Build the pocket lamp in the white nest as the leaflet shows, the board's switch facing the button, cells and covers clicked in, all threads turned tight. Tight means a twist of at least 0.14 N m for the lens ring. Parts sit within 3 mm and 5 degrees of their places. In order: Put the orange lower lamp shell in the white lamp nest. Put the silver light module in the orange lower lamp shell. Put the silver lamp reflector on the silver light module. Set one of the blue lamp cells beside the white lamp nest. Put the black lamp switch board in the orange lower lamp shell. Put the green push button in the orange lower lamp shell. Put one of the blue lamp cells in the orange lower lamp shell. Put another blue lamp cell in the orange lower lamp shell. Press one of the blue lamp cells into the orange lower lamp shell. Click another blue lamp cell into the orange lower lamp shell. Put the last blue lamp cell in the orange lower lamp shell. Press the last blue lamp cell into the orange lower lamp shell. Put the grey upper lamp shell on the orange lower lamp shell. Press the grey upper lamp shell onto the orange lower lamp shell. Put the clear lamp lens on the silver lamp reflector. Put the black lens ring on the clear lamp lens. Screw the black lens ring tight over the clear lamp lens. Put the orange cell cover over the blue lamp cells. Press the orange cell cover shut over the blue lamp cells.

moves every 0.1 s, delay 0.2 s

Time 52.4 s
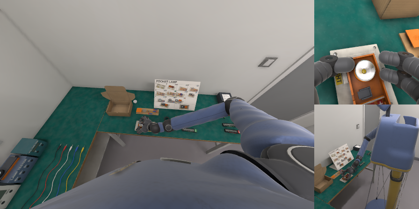C555 R457727351444570543540477589038t500470659i515528660m485532660e614635339 E495555

R507482512514475479500t500500497i500495497m500494498e491457535
R509490513515473477500t500497500i500497500m500497500e487458534
R510494514515471477500t500501500m500490500e482457533
R510497513514470476500m500489501e479458532
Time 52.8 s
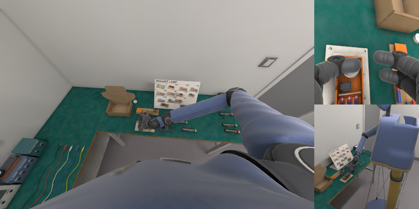C555 R459717354448575542511457590022t500480658i515518660m485531659e612622350 E495555

R509498513512470477500m500489501e475459530
R508498513512470477500t500502500m500496500e473459529
R508498512511469478500t500501499i500498499m500499499e471459526
R508498512510468478500t500508495i500492496m500494496e470459524
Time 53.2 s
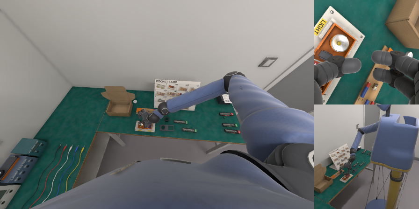C555 R464715360457582538457444571015t500480658i515516660m485519660e603604363 E495555

R508498512509468478500t500501499i500498499m500498499e468460522
R508499511508467479500t500506497i500495498m500493498e467461519
R508500511507467480500t500497503i500504502m500501502e468463516
R508500512507466480500i500504502e466464514
